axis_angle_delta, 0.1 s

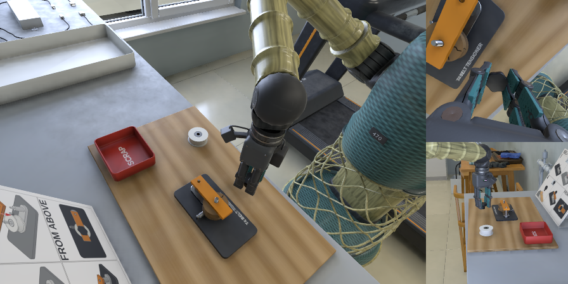R 713 13 914, 1 -1 -100, -83 -55 0, 32. Camera 980 260 1397, -36 -58 -73, -90 43 10

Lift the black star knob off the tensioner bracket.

position: -0.2 -0.1 -2.0; rotation: 0.01 0.00 -1.00 4.7; gripper: 2.3
